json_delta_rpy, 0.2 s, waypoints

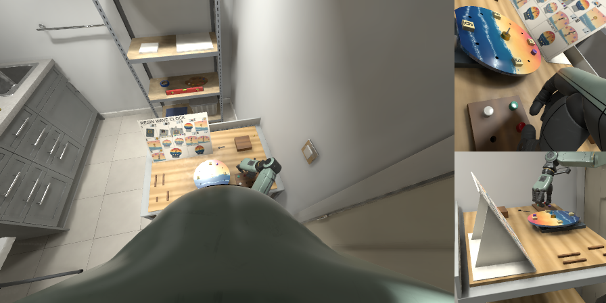R 500 -134 50, 1 0 -100, 64 77 1, 9, tips 22 36 129, 24 76 131, 8 53 89, -13 49 79. Base. Camera 99 -3 968, 53 -2 -85, -4 -100 0

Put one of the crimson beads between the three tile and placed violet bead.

{"arm": {"position": {"x": 0.0, "y": -0.1, "z": -0.1}, "rotation": {"roll": -0.2, "pitch": 0.2, "yaw": -0.1}, "thumb": {"thumb_x": 0.1, "thumb_y": 0.2, "thumb_z": 0.0}, "index": {"index_x": -0.4, "index_y": -0.5, "index_z": -0.1}, "middle": {"middle_x": 0.0, "middle_y": 0.1, "middle_z": -0.5}, "ring": {"ring_x": 0.0, "ring_y": 0.0, "ring_z": -0.3}}, "base": {"forward": -0.1, "left": 0.0, "turn_left": 0.0}}
